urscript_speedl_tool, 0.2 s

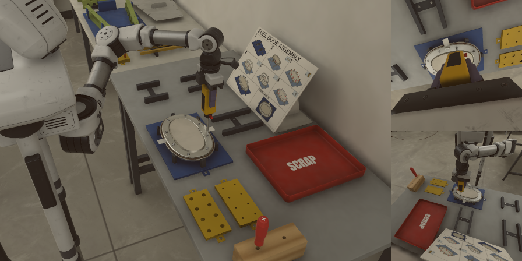R 52 728 1097, 0 100 0, 39 0 -92, 42. Base. Camera 1788, 1 62 79, 100 -1 0

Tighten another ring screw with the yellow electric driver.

speedl(in_tool([0.001, 0.000, -0.015, 0.00, 0.00, -0.20]), a=5)
rq_move(181)
set_base([0.000, 0.000, 0.00])
